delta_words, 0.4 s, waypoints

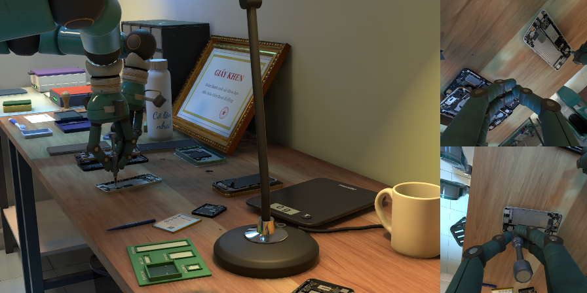R -229 332 1194, 1 100 0, 69 -1 72, 4, tips 0 -10 145, 12 9 146, -12 13 145. L -231 335 1341, -20 95 -23, -33 -29 -90, 0, tips 0 6 145, 12 -4 146, -12 -3 146. Base. Camera 391, -1 25 97, 100 2 0

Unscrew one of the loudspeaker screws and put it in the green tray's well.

R down 4 close 4t500514493i500496498m500482492 L right 0t500498499i500502499m500502500 B500500500
